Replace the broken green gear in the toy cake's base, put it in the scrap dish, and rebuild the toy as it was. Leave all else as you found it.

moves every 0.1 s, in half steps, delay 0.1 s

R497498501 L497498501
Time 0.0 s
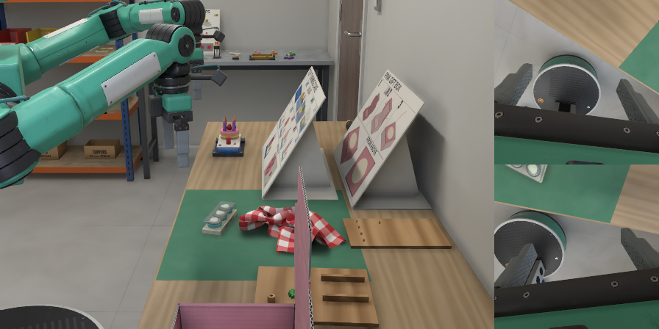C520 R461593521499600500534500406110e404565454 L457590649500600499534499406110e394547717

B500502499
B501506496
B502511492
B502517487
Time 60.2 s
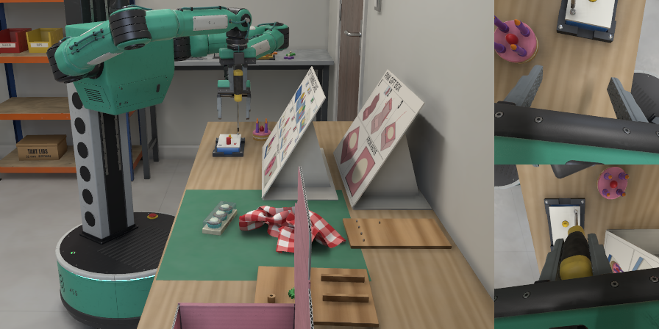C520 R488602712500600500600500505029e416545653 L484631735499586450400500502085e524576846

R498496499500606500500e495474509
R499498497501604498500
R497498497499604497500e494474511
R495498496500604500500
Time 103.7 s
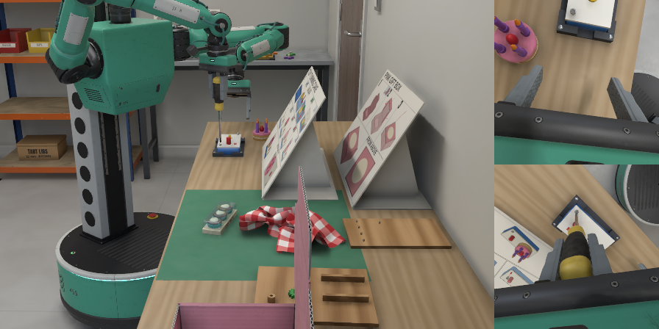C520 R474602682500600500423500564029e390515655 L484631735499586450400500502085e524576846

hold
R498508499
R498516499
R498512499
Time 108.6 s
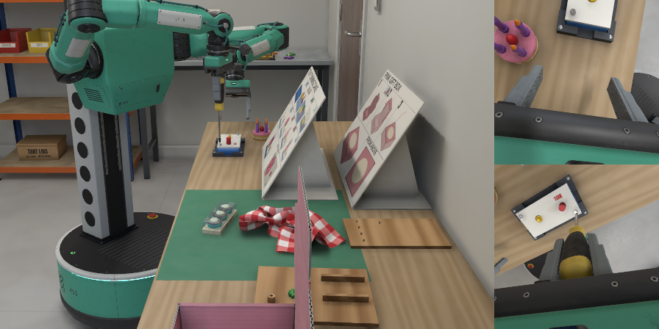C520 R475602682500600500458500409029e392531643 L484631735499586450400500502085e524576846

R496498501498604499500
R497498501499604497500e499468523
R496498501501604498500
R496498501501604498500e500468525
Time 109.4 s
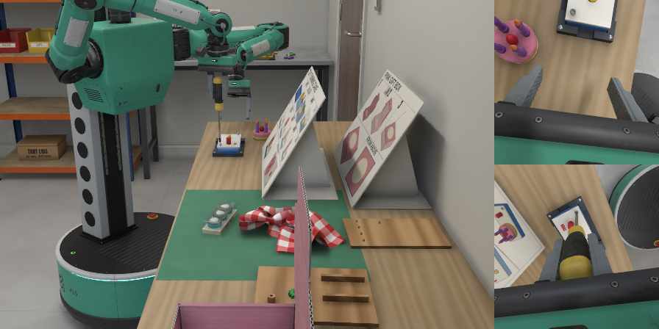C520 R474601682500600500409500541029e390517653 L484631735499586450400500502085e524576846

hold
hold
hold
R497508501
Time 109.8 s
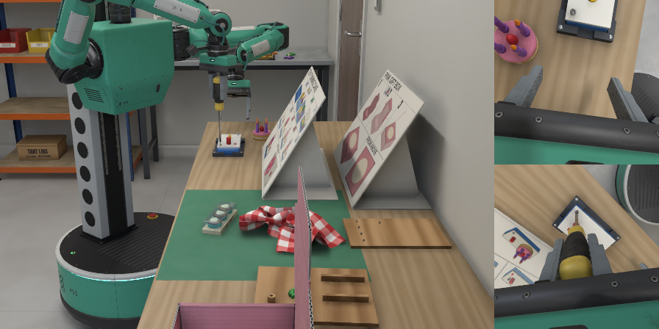C520 R474602682500600500423500564029e391514656 L484631735499586450400500502085e524576846

R497516501
R497512501
hold
R496504499
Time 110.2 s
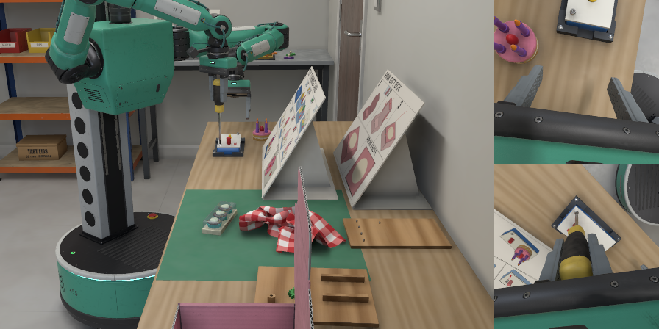C520 R474603682500600500423500564029e391515656 L484631735499586450400500502085e524576846

hold
R498504499500494500500
R498504499500458500500e504516487
R498504499500418500500
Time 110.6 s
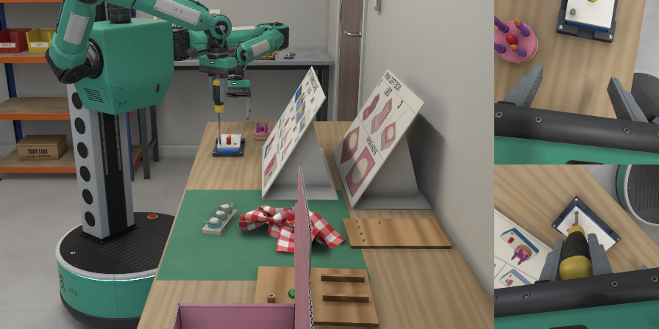C520 R474603682500600500422500563029e391515655 L484631735499586450400500502085e524576846

R499504497502396501500e502540467
R499504497502394501500
R498504499502394501500e504542470
R498504499502392501500
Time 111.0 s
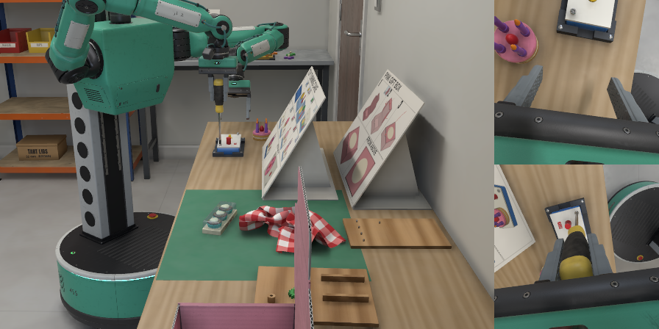C520 R474603682500600500400500500029e391521650 L484631735499586450400500502085e524576846

R498504499502392501500e506540475
R498504499502394501500
R498504499500392500500e507536479
R498504499500392500500
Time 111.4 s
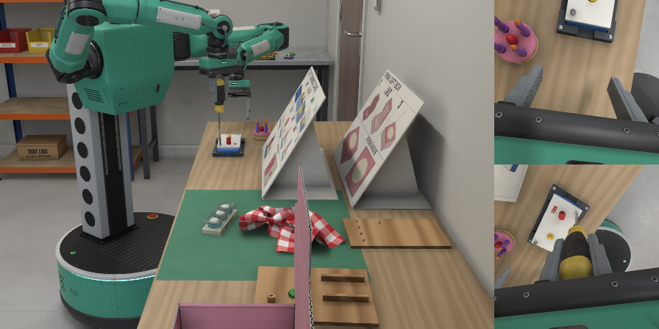C520 R475603682500600500429500429029e392529644 L484631735499586450400500502085e524576846

R498504499500392500500e509534484
R498504499499392502500
R498504499499394502500e508532488
R498504499500392500500
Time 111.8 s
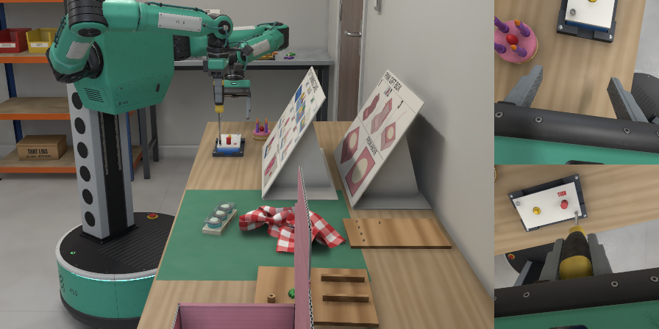C520 R475603682500600500500500400029e392535641 L484631735499586450400500502085e524576846

R497504501500392500500e508528490
R497504501500392500500
R497504501500394500500e507526492
R498504499500394500500
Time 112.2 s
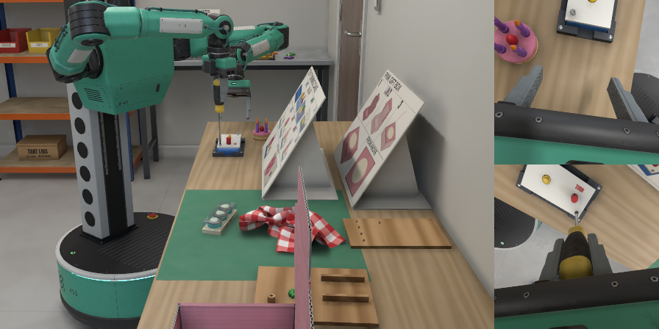C520 R475603683500600500571500430029e393541639 L484630735499586450400500502085e524576846

R498504499500392500500e505528491
R496504499500394500500
R496504499501394498500e503524492
R496504499501394498500
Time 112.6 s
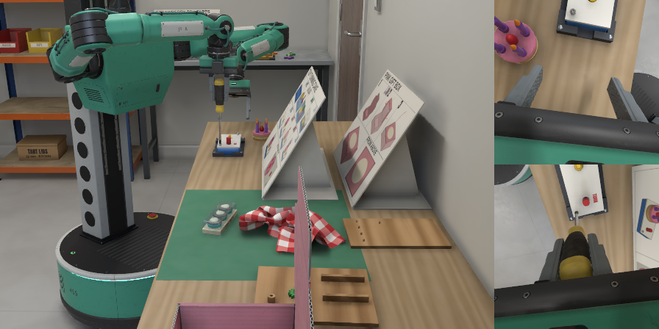C520 R475603683500600500600500500029e394546637 L484631735499586450400500502085e524576846

R496504499500392500500e504524493
R498502499500400500500
R498494499501440498500
R498486499501490498500
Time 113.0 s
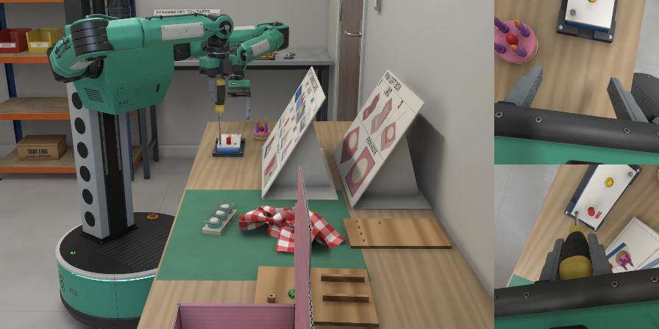C520 R474603683499600500572500569029e395550636 L484631735499586450400500502085e524576846

R498486499499544497500e498482506
R497492501498584499500e497476508
R499496502500600500500e498482506
R500498500500604500500
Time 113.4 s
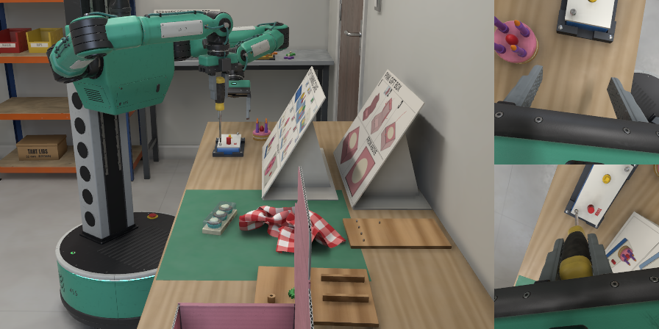C520 R474601683500600500586500550029e394548636 L484631735499586450400500502085e524576846

R499498497500604500500e499480508
R499498497498606499500
R498496499498604499500e499478508
R498496499500604500500
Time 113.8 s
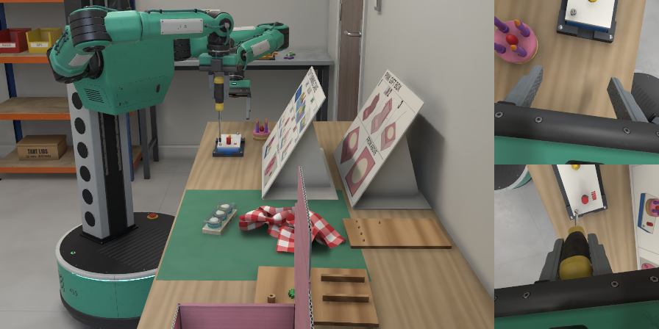C520 R475602683500600500597500475029e394543638 L484631735499586450400500502085e524576846

R498498499501604498500e497476509
R498498499501604498500
R496498499500604500500e498474512
R496498499500606500500
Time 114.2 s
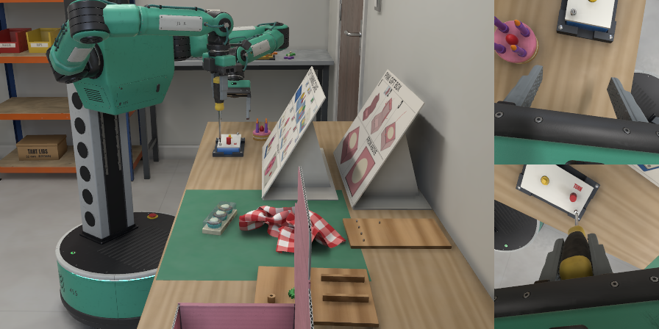C520 R475601682500600500552500415029e393538640 L484631735499586450400500502085e524576846

R498498499498604499500e499474515
R496498499500604500500
R496496499500606500500e499472516
R496498499500606500500
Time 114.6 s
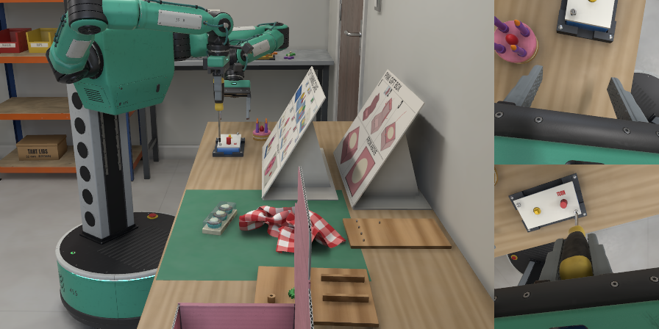C520 R475601682500600500477500403029e392532642 L484631735499586450400500502085e524576846

R498498499498604499500e499468521
R496498501498604499500
R496496501499604497500e499468523
R496498501501604498500
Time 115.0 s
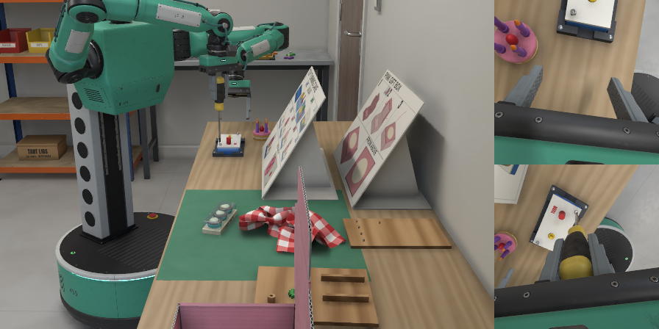C520 R474601682500600500410500456029e391523648 L484631735499586450400500502085e524576846

R496498501501604498500e502468526
R497498501500604500500
R497496501498606499500e503464535
R497498501498598499500
